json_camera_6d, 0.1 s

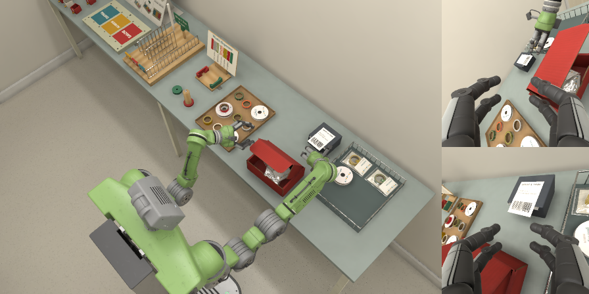R 427 34 1883, 3 -27 96, 88 47 10, 50, tips 18 -33 147, 18 33 147, -18 33 146, -18 -33 147. L 126 -58 1794, 88 -10 46, 1 98 19, 50, tips 19 33 147, 18 -33 146, -18 -33 147, -18 33 147. Base. Camera 1789, -9 -52 -85
{"right": {"position": [0.427, 0.034, 1.883], "rotation": [0.478, -0.842, -0.249, 0.878, 0.468, 0.102], "gripper": 0.050, "thumb": [0.018, -0.033, 0.147], "index": [0.018, 0.033, 0.147], "middle": [-0.018, 0.033, 0.146], "ring": [-0.018, -0.033, 0.147]}, "left": {"position": [0.126, -0.058, 1.794], "rotation": [0.467, 0.165, -0.869, 0.013, 0.981, 0.194], "gripper": 0.050, "thumb": [0.019, 0.033, 0.147], "index": [0.018, -0.033, 0.146], "middle": [-0.018, -0.033, 0.147], "ring": [-0.018, 0.033, 0.147]}, "base": [0.000, 0.000, 0.000]}

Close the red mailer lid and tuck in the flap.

{"right": {"position": [0.392, 0.013, 1.916], "rotation": [0.513, -0.833, -0.207, 0.858, 0.504, 0.098], "gripper": 0.050, "thumb": [0.018, -0.033, 0.147], "index": [0.018, 0.033, 0.147], "middle": [-0.018, 0.033, 0.146], "ring": [-0.018, -0.033, 0.147]}, "left": {"position": [0.144, -0.051, 1.766], "rotation": [0.501, 0.297, -0.813, -0.097, 0.953, 0.288], "gripper": 0.050, "thumb": [0.019, 0.033, 0.147], "index": [0.018, -0.032, 0.146], "middle": [-0.018, -0.033, 0.147], "ring": [-0.018, 0.033, 0.147]}, "base": [0.000, 0.000, 0.000]}
